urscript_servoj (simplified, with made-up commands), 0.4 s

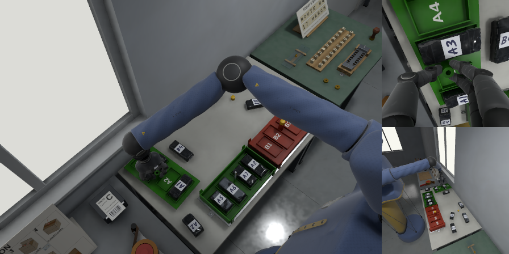R joints 99 -11 -123 73 -65 20 -88, 760 220 70, -6 -11 -99, -14 -98 11, 11, tips 0 -17 176, 15 18 178, -15 16 178. Torso joints 757. Base. Camera 153 425 1402, 44 -31 -84, -64 -76 -6
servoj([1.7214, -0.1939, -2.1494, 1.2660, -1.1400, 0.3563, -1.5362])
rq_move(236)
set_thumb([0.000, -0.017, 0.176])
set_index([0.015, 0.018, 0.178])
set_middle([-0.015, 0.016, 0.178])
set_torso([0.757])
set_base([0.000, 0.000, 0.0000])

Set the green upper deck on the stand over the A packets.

servoj([1.7983, -0.1509, -2.0859, 1.3451, -1.1960, 0.3839, -1.4675])
rq_move(255)
set_thumb([0.000, 0.001, 0.168])
set_index([0.015, 0.002, 0.172])
set_middle([-0.015, 0.001, 0.172])
